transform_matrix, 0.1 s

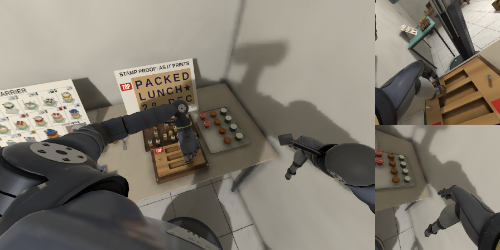R 458 -146 261, 0 0 -100, 100 0 0, 96, tips 15 -12 123, 21 106 124, 4 106 125, -13 107 122, -28 104 102. L 371 188 89, -9 -9 -99, 66 74 -13, 4, tips 15 -34 124, 15 -62 125, 7 -45 63, -10 -42 56, -22 -42 51. Base. Head 29 52. Camera 116 37 709, 53 30 -79, 49 -87 0
right matrix: 0.001 1.000 -0.001 0.458 1.000 -0.001 0.000 -0.146 0.000 -0.001 -1.000 0.261; gripper: 0.096; thumb: 0.015 -0.012 0.123; index: 0.021 0.106 0.124; middle: 0.004 0.106 0.125; ring: -0.013 0.107 0.122; little: -0.028 0.104 0.102
left matrix: -0.743 0.663 -0.086 0.371 0.669 0.738 -0.091 0.188 0.003 -0.125 -0.992 0.089; gripper: 0.004; thumb: 0.015 -0.034 0.124; index: 0.015 -0.062 0.125; middle: 0.007 -0.045 0.063; ring: -0.010 -0.042 0.056; little: -0.022 -0.042 0.051
base: 0.000 0.000 0.000
head: 0.514 0.912

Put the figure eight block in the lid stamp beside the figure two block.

left matrix: -0.742 0.665 -0.082 0.371 0.670 0.737 -0.090 0.188 0.001 -0.122 -0.993 0.083; gripper: 0.000; thumb: 0.016 -0.044 0.121; index: 0.017 -0.053 0.122; ring: -0.011 -0.042 0.057; little: -0.021 -0.041 0.052
